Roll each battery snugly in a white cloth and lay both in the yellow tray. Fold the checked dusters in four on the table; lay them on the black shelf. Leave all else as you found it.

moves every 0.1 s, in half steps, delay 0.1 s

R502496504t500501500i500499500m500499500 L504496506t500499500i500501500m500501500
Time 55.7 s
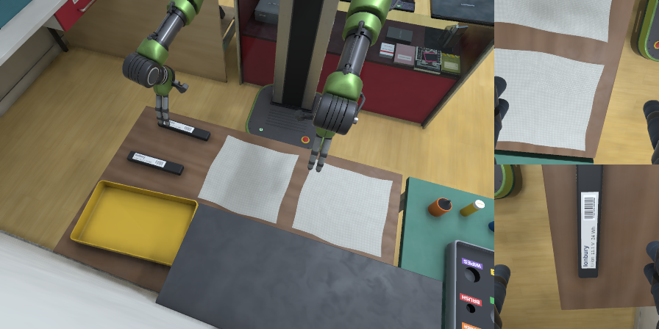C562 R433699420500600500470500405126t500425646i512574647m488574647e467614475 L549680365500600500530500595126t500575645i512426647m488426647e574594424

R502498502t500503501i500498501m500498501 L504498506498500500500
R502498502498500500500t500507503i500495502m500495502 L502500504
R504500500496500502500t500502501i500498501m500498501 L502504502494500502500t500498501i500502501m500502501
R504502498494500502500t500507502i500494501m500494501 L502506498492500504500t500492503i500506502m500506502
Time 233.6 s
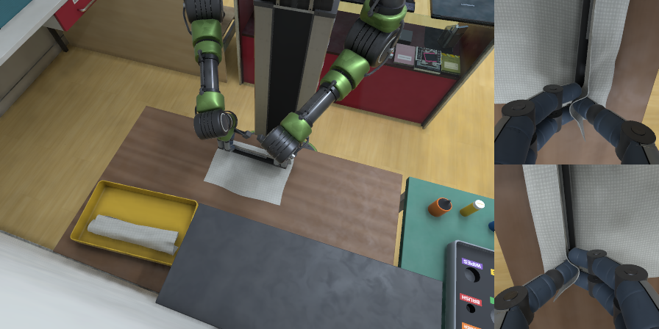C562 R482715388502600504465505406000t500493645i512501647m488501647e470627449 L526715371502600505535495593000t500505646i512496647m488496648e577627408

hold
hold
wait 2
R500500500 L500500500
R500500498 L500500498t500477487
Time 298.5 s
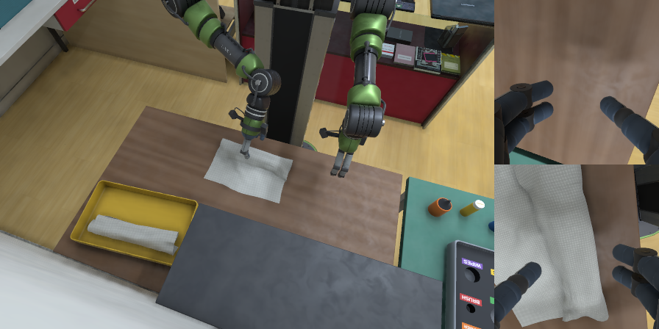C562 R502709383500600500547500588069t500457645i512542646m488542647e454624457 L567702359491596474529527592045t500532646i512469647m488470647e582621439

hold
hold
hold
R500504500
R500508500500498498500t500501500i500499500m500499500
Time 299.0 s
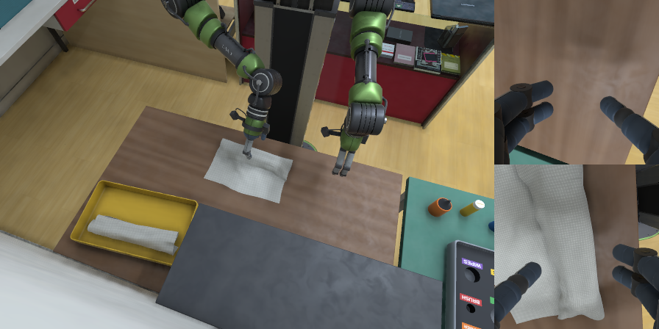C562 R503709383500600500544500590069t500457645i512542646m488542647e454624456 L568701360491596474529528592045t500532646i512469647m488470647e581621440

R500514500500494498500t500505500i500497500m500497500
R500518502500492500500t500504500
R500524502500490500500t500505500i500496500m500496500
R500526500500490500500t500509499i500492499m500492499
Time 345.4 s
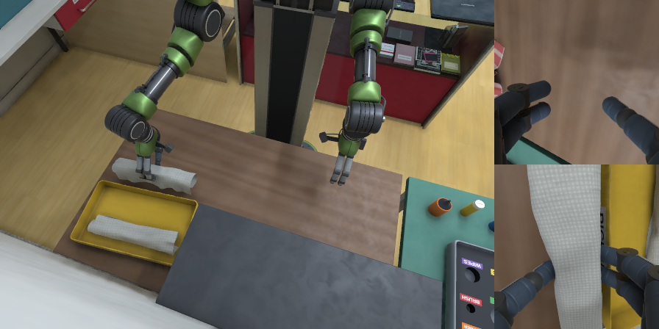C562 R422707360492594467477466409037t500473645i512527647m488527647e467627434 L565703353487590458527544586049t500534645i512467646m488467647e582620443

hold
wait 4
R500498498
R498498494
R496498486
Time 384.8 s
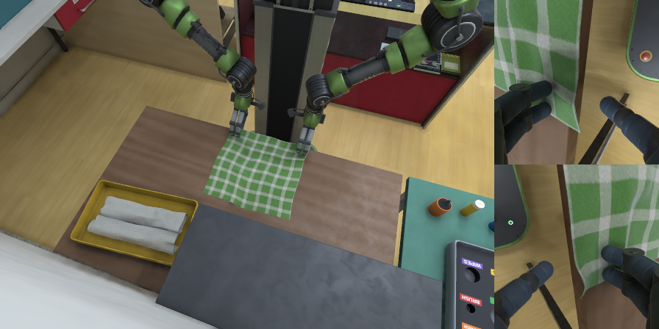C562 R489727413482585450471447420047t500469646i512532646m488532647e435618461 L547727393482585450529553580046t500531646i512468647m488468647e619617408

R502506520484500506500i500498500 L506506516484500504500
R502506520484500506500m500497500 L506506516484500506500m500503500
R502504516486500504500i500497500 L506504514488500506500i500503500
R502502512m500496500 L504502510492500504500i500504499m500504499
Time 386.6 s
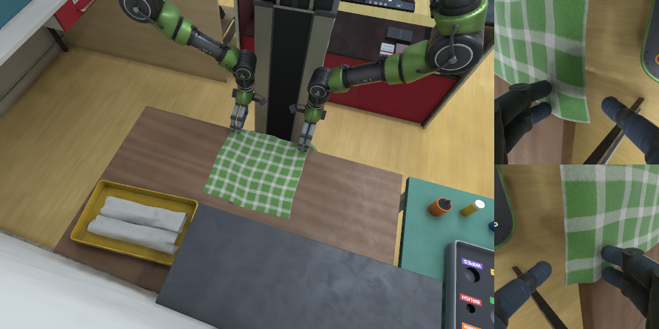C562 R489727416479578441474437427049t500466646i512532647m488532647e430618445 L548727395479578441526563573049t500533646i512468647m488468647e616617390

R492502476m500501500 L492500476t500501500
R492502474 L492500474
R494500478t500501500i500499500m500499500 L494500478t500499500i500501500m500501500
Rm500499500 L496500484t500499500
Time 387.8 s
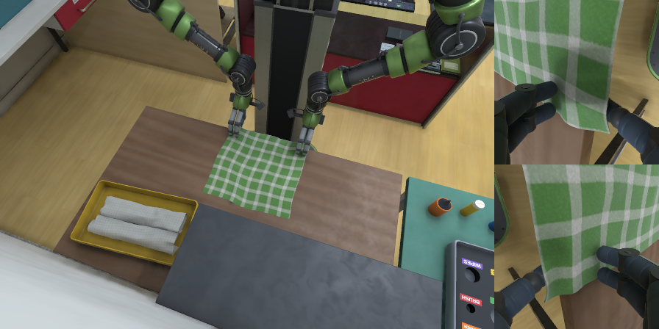C562 R487725410479578441474437427037t500473645i512527646m488527646e431617455 L546726390479578441526563573036t500527645i512474646m488473646e619616401

R502490506t500515495 L502490506i500503500m500504500
R500490506t500510497 L502490506t500497500i500503500
R500490504t500504500i500499501m500499501 L502492506t500497500i500503500m500503500
R500492504t500498502i500503502m500503502 L502492504t500496499i500504499m500503499
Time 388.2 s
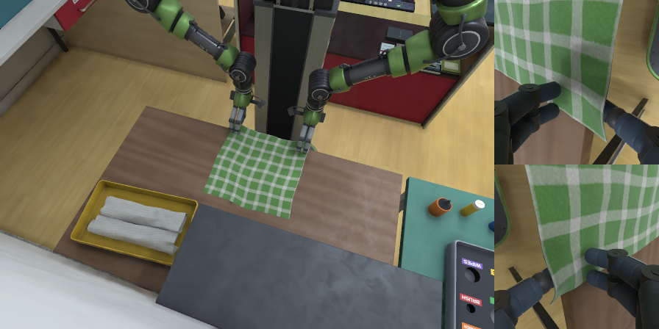C562 R487724411479578441473437427014t500484642i512515643m488515643e430617454 L546724391479578441526563573028t500522644i512477646m488477646e620616399

R502492504t500498502i500503502m500503502 L502492504t500500501i500501501m500502500
R502494504t500500501i500500501m500500501 L502492506t500498501i500503501m500504500
R502494506 L502492506m500508501
R502494506t500502500i500498500m500498500 L500492506t500497501i500504501m500503501
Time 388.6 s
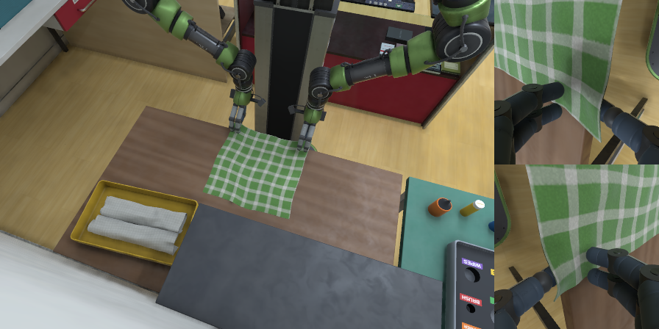C562 R488723412479578441474437427017t500483643i512518645m488517645e429617453 L547723391479578441526563573023t500520645i512480646m488479646e621615398

R502494506t500498502i500499501m500499501 L500494506t500496500i500505500m500504500
Rt500500502i500498501m500498501 L500496506t500496500i500505500m500505500
R502496504t500501502i500497501m500497501 L502498504t500495500i500506500
R502498504t500503500i500496500m500496500 L502498504t500496500i500505500m500505500
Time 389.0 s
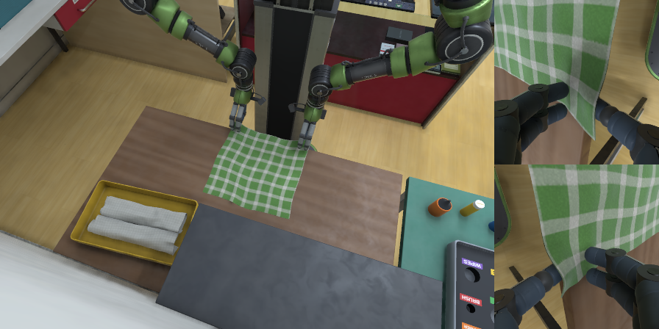C562 R488722413479578441474437427016t500483645i512516646m488516646e428616451 L547722392479578441526563573014t500516645i512485647m488485647e621615396

R502498504t500505500i500495500m500495500 Lt500496500i500505500m500505500
Rt500505500i500495500m500495500 Lt500495500i500506500m500505500
Rt500504500i500495500m500495500 Li500505500m500505500
Rt500505500i500495500m500495500 Lt500495500i500506500m500505500
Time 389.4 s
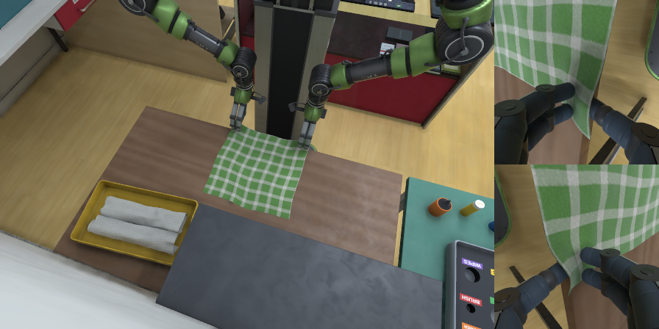C562 R488721413479578441474437427007t500488645i512511647m488511647e428616451 L547721392479578441526563573003t500511645i512491647m488491647e621615395

Rt500505500i500495500m500495500 Lt500495500i500506500m500505500
Rt500505500i500495500m500495500 Lt500495500i500506500m500506500
Rt500505500i500495500m500495500 Lt500494499i500506499m500506499
Rt500506500i500494500m500494500 Lt500490495i500509495m500509496
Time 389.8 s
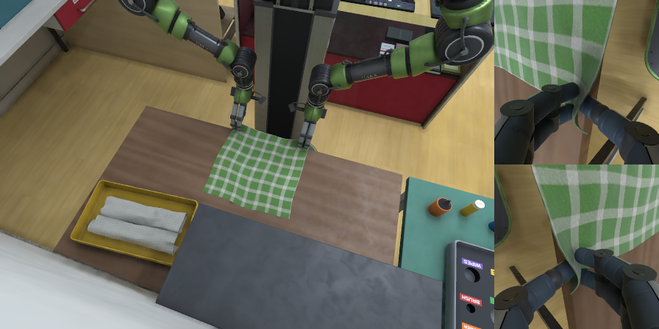C562 R488721413479578441474437427000t500492646i512506647m488506647e428616450 L547721393479578441526563573000t500509647i512494649m488494648e621615395

Rt500503499i500497499m500497499 Lt500481490i500516492m500515492
Rt500512494i500490495m500490495 Lt500475486i500521489m500520489
Rt500521489i500483492m500483492 Lm500519490
Rt500525486i500480490m500480490 Lt500477487
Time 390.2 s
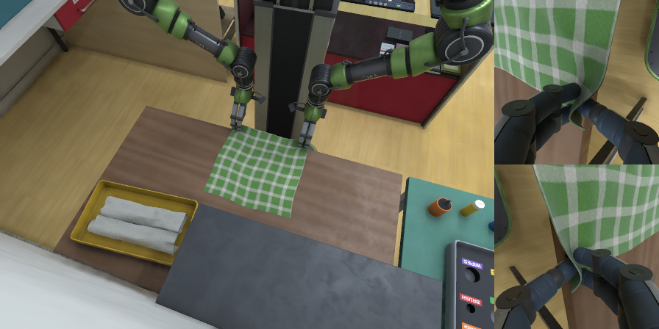C562 R488721413479578441474437427000t500494646i512505647m488505647e428616450 L547721393479578441526563573000t500507646i512495647m488496647e621615395

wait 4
R498494498 L500494498502500500500
R496486494502500500500 L498488494
R494478486504500498500 L496478486504500498500
R492470480506500498500 L494470480506500498500
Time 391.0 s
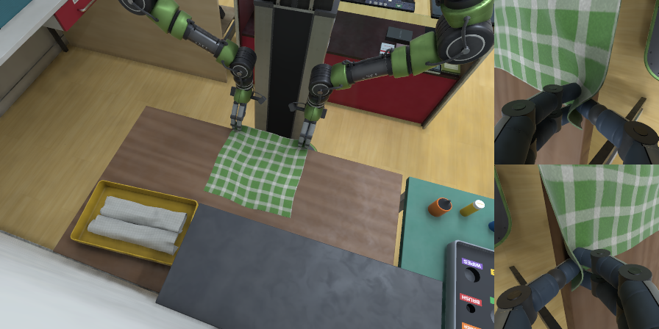C562 R488721413479578441474437427000t500495646i512504647m488503647e428616451 L547721392479578441526563573000t500507646i512496647m488496647e621615396

R490462474508500496500 L492462474510500496500
R487458470510500496500 L489458468510500496500
R487456466510500496500 L487456464510500496500
R485456462510500496500 L487456462512500496500
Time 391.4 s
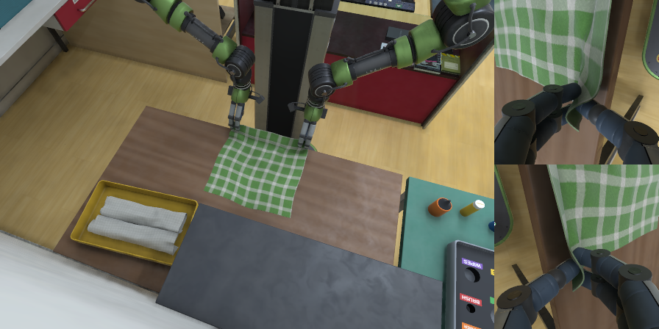C562 R486715409480581445472441424000t500495646i512505647m488503647e430614464 L545715388480581445528559576000t500507646i512496647m488496647e624614410

R485456460512500496500 L485456460512500496500
R483456458512500496500 L485456458512500496500
R483456456512500496500 L485456456512500496500
R483458454512500496500 L485458454512500496500
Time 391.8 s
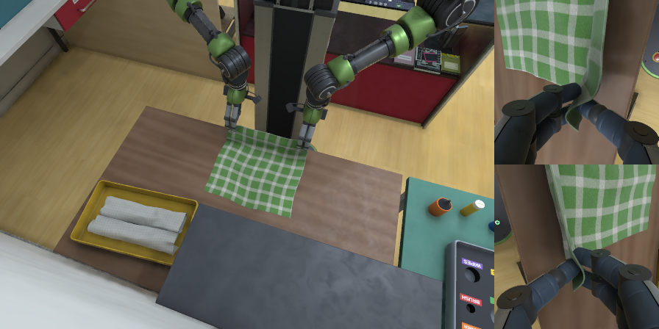C562 R484708403482585450471447420000t500495646i512505647m488503647e440614477 L543708382482585451529552580000t500506646i512496647m488496647e620614425

R483460454514500496500 L485460454514500494500
R481464454514500496500 L483464452514500494500
R481468450514500496500 L483468450514500494500
R481472448512500496500 L481472448512500496500
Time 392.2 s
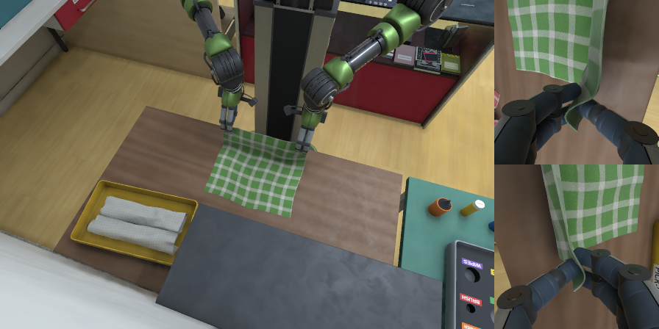C562 R481702396485589457470454416000t500495646i512505647m488503647e454616481 L541702375484589458530545584000t500506646i512496647m488496647e610617432

R481474444512500496500 L481476446512500494500
R479478444514500496500 L481478446512498494500
R479486446514500498500 L481486444514498494500
R479494446514500498500 L481494446514500494500
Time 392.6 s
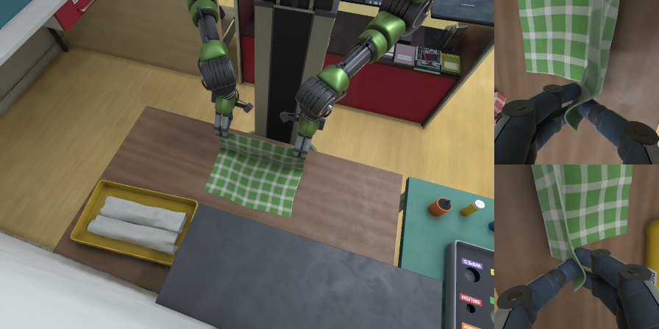C562 R478697387488592463469461413000t500495646i512505647m488503647e463620475 L538697367487592464532538587000t500506646i512496647m488496647e600621430

R479504446514500496500 L481504446514500496500
R479514446514502496500 L481514446512500496500
R479522448514502496500 L481522448512500496500
R481528448514500496500 L483528450514500494500
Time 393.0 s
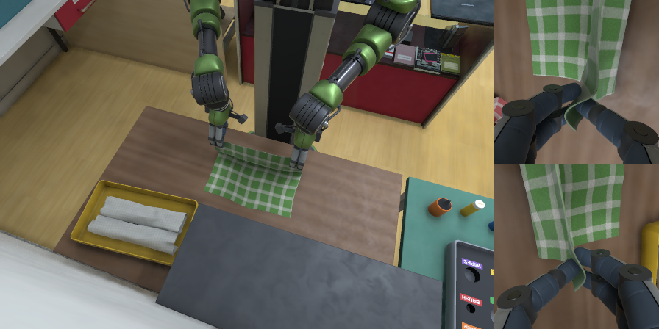C562 R475698379490595471468469410000t500495646i512505647m488503647e469624464 L534698358489595471532531590000t500506646i512496647m488496647e590625423

R481530452514500496500 L483532452514500494500
R483532452514500496500 L483534454516500494500
R483536456516500496500 L483536456516500494500
R483538458516500494500 L485536458516500494500
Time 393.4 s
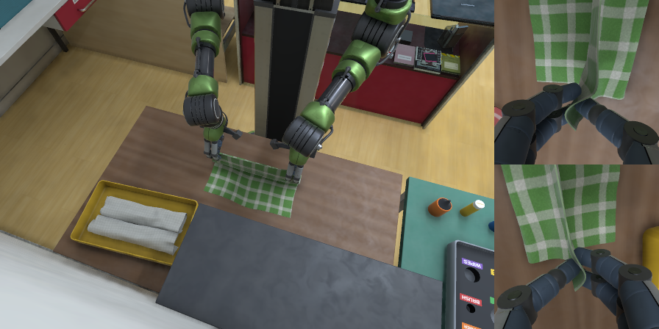C562 R472703371492597479467477408000t500495646i512505647m488503647e470627451 L532703350492598479533522592000t500506646i512496647m488496647e581627413

R483540460516500494500 L485538458516500494500
R485540460516500494500 L487540460516500494500
R485540460516500496500t500522487 L485542460516500494500
R485538460516500496500 L485540460516500494500
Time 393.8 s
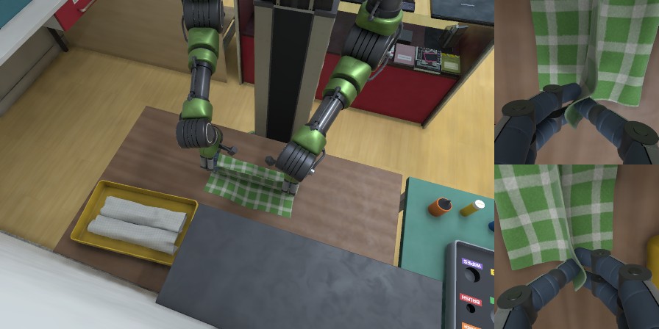C562 R469709364496599488466487407000t500495646i512505647m488504647e470627437 L529709343496599489534512593000t500506646i512496647m488496647e572627402

R485536464514500496500 L487536462514500496500
R487532468512500496500 L489530468512500496500
R492524474510500496500 L492524476508500496500
R494518482 L494518482506500498500
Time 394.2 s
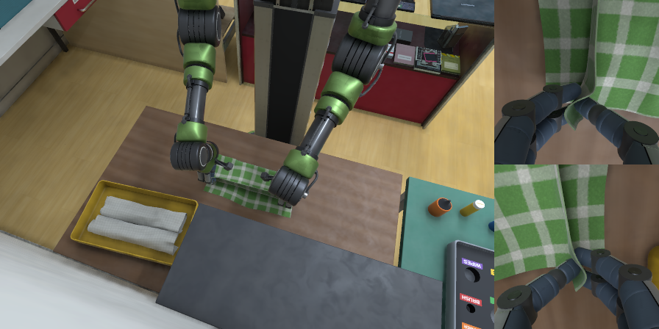C562 R467716358498600496466496406000t500495646i512505647m488504647e469626423 L527716337499600497534503594000t500506646i512496647m488496647e564625389

R496510490504500498500
R498504498
hold
hold
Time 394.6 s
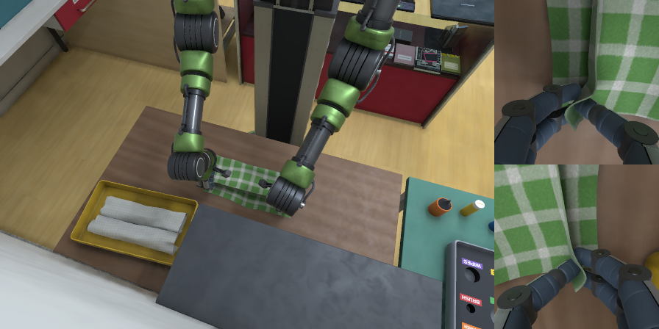C562 R466718355500600499466499406000t500495646i512505647m488504647e468624416 L526718335500600500534500594000t500506646i512496647m488496647e561623384

hold
R500504504 L500504502
R502510504 L500510502
R502514506 L500514504
